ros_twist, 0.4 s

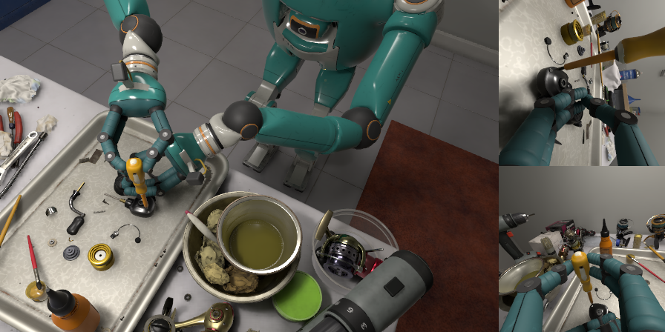R 791 -44 900, 81 52 -26, 49 -85 -16, 17, tips 0 -19 145, 12 14 146, -12 17 146. L 774 -88 781, 73 -56 -39, 10 -47 88, 0, tips 0 8 145, 12 0 145, -12 -1 146. Camera 1026 223 1375, -55 -20 -81, -46 88 9

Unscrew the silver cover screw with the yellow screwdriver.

right_twist: {linear: {x: -0.003, y: 0.003, z: 0.002}, angular: {x: 0.01, y: -0.02, z: -0.71}}
right_gripper: {position: 0.002}
right_thumb: {thumb_x: 0.000, thumb_y: 0.000, thumb_z: 0.000}
right_index: {index_x: 0.000, index_y: 0.000, index_z: 0.000}
right_middle: {middle_x: 0.000, middle_y: 0.000, middle_z: 0.000}
left_twist: {linear: {x: 0.000, y: 0.000, z: 0.000}, angular: {x: 0.00, y: 0.00, z: 0.00}}
left_gripper: {position: 0.000}
left_thumb: {thumb_x: 0.000, thumb_y: 0.000, thumb_z: 0.000}
left_index: {index_x: 0.000, index_y: 0.000, index_z: 0.000}
left_middle: {middle_x: 0.000, middle_y: 0.000, middle_z: 0.000}
